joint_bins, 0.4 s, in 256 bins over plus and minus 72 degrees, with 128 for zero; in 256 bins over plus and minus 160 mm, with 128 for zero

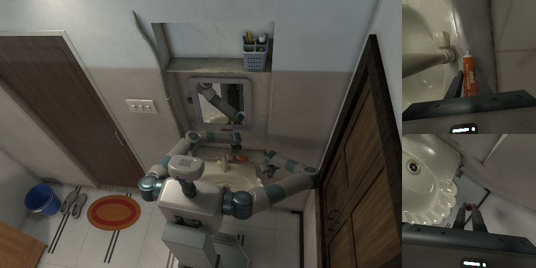R joints 67 51 -104 98 -111 61 -156, 541 -339 883, 0 0 -100, 49 -87 0, 17. L joints 74 -8 -117 51 88 -64 -23, 656 -71 885, 4 8 -100, 100 5 5, 35. Torso joints 921. Base. Camera -476 -379 2827, 54 25 -80, 24 -96 -14

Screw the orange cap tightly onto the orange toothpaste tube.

128 128 128 128 128 128 128 24 132 126 127 148 126 128 123 63 128 128 128 128
